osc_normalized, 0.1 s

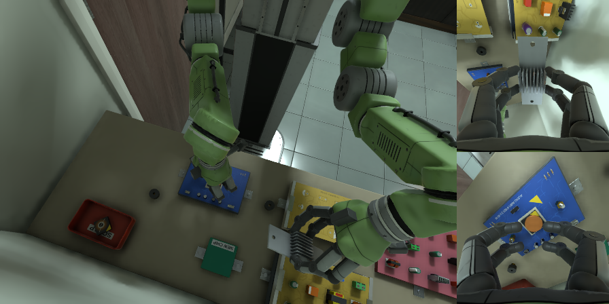R 440 -45 53, 0 0 -100, 60 80 0, 29, tips 19 -22 131, 18 23 131, -18 22 130, -18 -23 130. L 558 173 200, 33 -40 -86, 94 8 32, 38, tips 18 26 146, 18 -28 146, -18 -28 146, -18 26 146. Base. Camera 625 22 658, -41 -8 -91, -30 95 5

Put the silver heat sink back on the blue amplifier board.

[0.046, -0.080, 0.038, 0.000, 0.000, 0.185, 0.54, 0.000, 0.000, 0.000, 0.000, 0.000, 0.000, 0.000, 0.000, 0.000, 0.000, 0.000, 0.000, -0.057, -0.099, -0.051, 0.048, 0.039, 0.001, 0.63, 0.000, 0.000, 0.000, 0.000, 0.000, 0.000, 0.000, 0.000, 0.000, 0.000, 0.000, 0.000, 0.000, 0.000, 0.000]
